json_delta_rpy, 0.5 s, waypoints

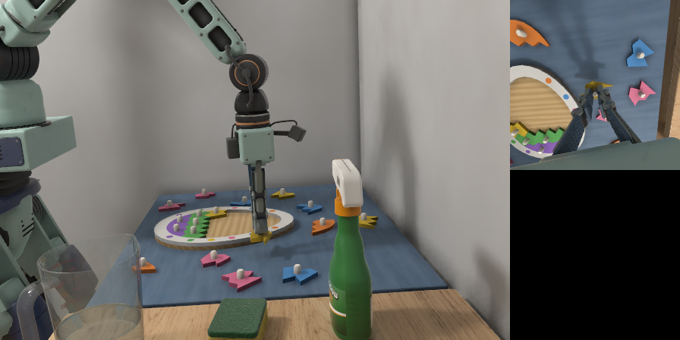R 539 -153 70, 0 0 -100, 13 -99 0, 12. Base. Camera 542 -1088 373, -1 98 -21, 100 -1 -6

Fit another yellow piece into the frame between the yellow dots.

{"arm": {"position": {"x": -59.6, "y": 122.7, "z": 11.3}, "rotation": {"roll": -0.1, "pitch": 0.2, "yaw": -31.2}, "grip": 0.00}, "base": {"forward": -0.5, "left": -0.1, "turn_left": 0.0}}
